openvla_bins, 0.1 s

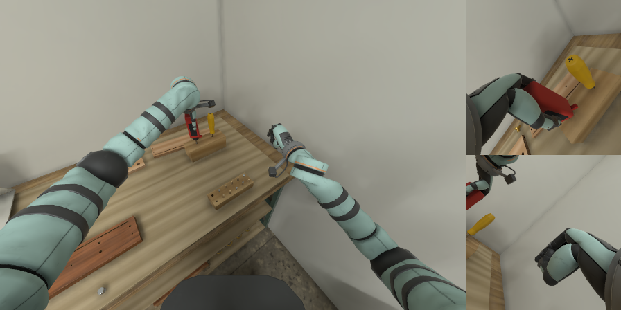R 129 -70 569, -20 -9 98, -17 -98 -12, 0, tips 17 37 67, 14 40 105, 5 37 62. L -166 -129 668, 0 69 72, 39 66 -64, 51, tips 13 -9 105, 18 -71 106, 3 -74 106. Base. Head 0 42. Camera 586, 0 -69 -72

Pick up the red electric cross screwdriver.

128 128 128 128 128 128 0 128 128 128 128 128 128 128 128 128 128 129 129 128 130 131 156 127 126 128 128 129 128 128 128 128 128 128 128 128 128
